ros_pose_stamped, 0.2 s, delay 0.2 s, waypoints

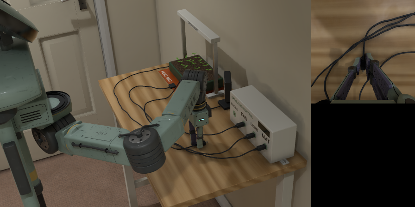R 683 -39 840, 0 0 -100, 5 100 0, 13. Camera 208 -1187 1811, 24 81 -54, 94 -34 -9
pose: {position: {x: 0.6828, y: -0.0385, z: 0.8400}, orientation: {x: 0.024, y: 1.000, z: -0.001, w: 0.001}}
gripper: {position: 0.0134}

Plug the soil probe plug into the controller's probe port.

pose: {position: {x: 0.6818, y: -0.0387, z: 0.8500}, orientation: {x: 0.021, y: 1.000, z: 0.002, w: 0.000}}
gripper: {position: 0.0000}
